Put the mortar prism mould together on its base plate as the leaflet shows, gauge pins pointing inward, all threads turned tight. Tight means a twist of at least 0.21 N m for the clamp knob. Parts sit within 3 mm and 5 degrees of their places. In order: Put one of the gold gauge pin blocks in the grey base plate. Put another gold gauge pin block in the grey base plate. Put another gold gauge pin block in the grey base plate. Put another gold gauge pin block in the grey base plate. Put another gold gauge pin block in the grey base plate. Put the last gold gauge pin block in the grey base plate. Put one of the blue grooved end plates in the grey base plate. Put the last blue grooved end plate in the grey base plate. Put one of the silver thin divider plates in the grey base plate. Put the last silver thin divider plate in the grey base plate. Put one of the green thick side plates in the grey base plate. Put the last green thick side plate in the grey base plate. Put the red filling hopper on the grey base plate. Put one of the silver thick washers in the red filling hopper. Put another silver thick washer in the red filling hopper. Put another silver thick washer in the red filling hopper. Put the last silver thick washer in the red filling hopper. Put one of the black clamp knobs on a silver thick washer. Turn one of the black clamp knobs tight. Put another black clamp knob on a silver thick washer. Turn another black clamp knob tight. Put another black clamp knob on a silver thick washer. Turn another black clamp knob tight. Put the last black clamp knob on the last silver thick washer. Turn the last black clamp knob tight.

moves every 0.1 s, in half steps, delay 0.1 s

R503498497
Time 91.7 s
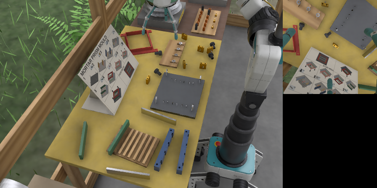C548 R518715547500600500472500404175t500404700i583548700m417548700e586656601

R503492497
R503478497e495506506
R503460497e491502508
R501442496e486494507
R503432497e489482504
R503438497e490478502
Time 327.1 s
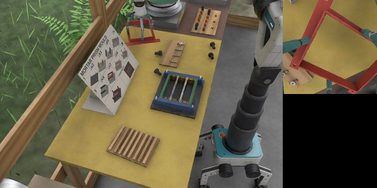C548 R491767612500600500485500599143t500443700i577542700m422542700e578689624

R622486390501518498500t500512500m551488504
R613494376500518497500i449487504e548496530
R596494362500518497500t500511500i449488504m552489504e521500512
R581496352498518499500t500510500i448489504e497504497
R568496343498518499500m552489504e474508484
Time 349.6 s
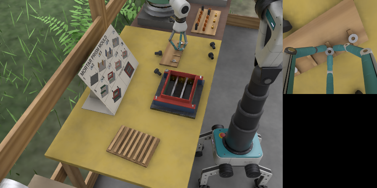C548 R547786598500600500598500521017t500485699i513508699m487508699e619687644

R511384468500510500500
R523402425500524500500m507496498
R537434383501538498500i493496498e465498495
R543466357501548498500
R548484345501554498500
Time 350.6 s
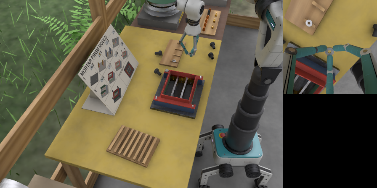C548 R560766557499600501596501471017t500485699i512508699m487508699e598692636

R550502349499552502500e381556399
R544508365500548500500
R534518396498536499500
R524532434498524499500
R514532465
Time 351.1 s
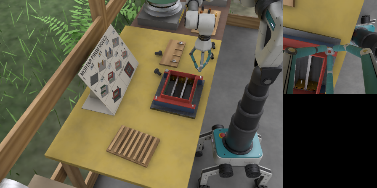C548 R569767527500600501580501440017t500485699i512508699m487508699e573704614

R509522486499506502500
hold
R503502497
hold
hold
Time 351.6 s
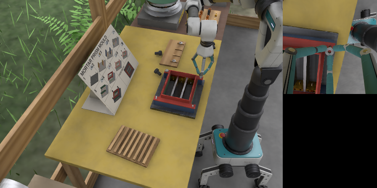C548 R571772523499600500576500436017t500485699i512508699m487508699e572708611

R501502498
R503504500501500498500
R503506500
R503506500
R503510500
R503512500
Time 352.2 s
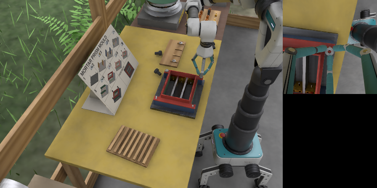C548 R571773523500600500577500436017t500485699i512508699m487508699e572708611

R503514500
R501512498
R501508498
hold
Ri492495497m509496497
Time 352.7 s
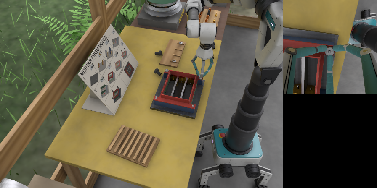C548 R571776524500600500576500436017t500485699i512508699m487508699e573710611

hold
hold
Rt500503500i496498499m504497499
Rt500499500i499500500m500499500
Ri501501500m499500500
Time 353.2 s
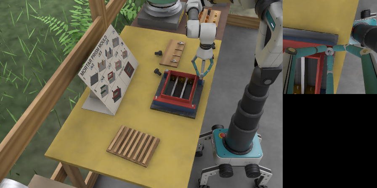C548 R571776524500600500576500436017t500485699i512507699m487508699e573710612

Rt500499500i501501500m499501500
Rt500498500i502501500m498501500
Rt500497500i502501500m498501500
Rt500495500i505502500m496502500
hold
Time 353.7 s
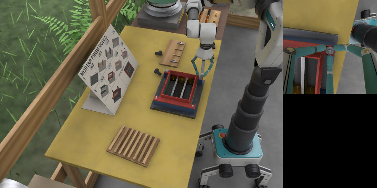C548 R571776524500600500576500436023t500482699i514509699m484509699e573710612

hold
Rt500499500i502501500
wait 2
R501480498
R496460505t500498500i502501500m498501500
R480444527500504500500
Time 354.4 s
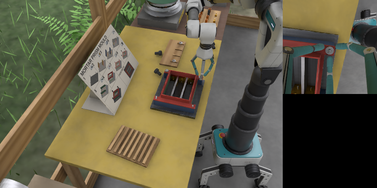C548 R571775524500600500576500436032t500478699i520511700m481511699e573709612

R458442556500506500500t500498500
R439456587500508500500
R422474607500510500500
R415490619500510500500
R411496624500512500500e585452573
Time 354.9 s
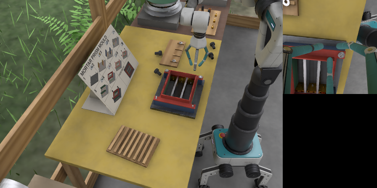C548 R562766536500600500574500433036t500476699i521512700m479512699e580701622

R410498625502512501500
R409500622500512503500
R421516608500510503500
R435534591500508503500
R459546559
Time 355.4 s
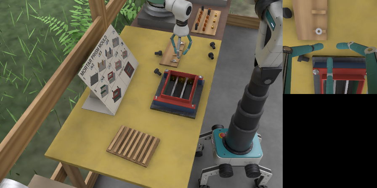C548 R543767562500600499568499427036t500476699i521512700m479512699e594693634

R479548532
R492534509
hold
hold
hold
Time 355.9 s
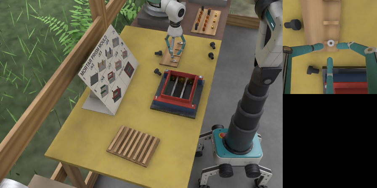C548 R537775570500600499567500425036t500476699i521512700m479512699e597695635

hold
R503498497500486500500
R504498498500470500500
R504498498500446500500
R504496498500428500500
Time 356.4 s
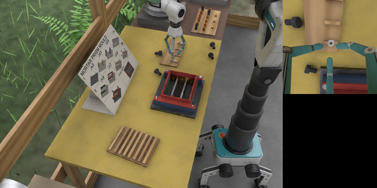C548 R537775570500600499574500432036t500476699i521512700m479512699e597695635

R504496498500414500500
R504498498500408500500
R506498499500406500500
R506498499500410500500e503490503
R504498498502424501500
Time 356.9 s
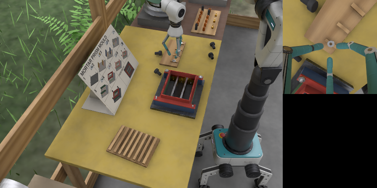C548 R538775570500600499599500487036t500476699i521512700m479512699e597694635

R504498498502442501500
R503496497500466500500
R503498497500484500500
hold
R503498497
